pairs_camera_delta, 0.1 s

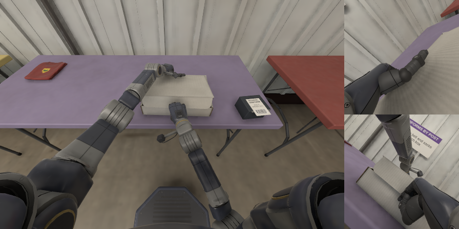R -5 -19 641, -17 -6 98, -19 -98 -9, 0, tips 21 44 80, 16 53 126, 6 43 74, -10 40 66, -22 39 60. L -12 -246 823, 12 33 94, -35 90 -27, 3, tips 113 -47 53, 19 -65 125, 6 -64 124, -10 -40 60, -21 -40 54. Base. Camera 559, 0 -61 -79

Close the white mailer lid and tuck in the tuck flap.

R: position x=+1 y=-7 z=+2 rotation rx=-0.2 ry=+0.0 rz=+0.1 thumb thumb_x=+0 thumb_y=+0 thumb_z=+0 index index_x=-1 index_y=+1 index_z=+0 middle middle_x=+0 middle_y=+0 middle_z=+0 ring ring_x=+0 ring_y=+0 ring_z=+0 little little_x=+0 little_y=+0 little_z=+0 | L: position x=+1 y=+1 z=+0 rotation rx=-0.1 ry=+0.1 rz=+0.1 grip=+4 thumb thumb_x=+1 thumb_y=+1 thumb_z=-1 index index_x=+5 index_y=-5 index_z=+2 middle middle_x=-1 middle_y=-2 middle_z=+1 ring ring_x=+0 ring_y=+0 ring_z=+0 little little_x=+1 little_y=+0 little_z=+0 | base forward=+0 left=+0 turn_left=+0.0
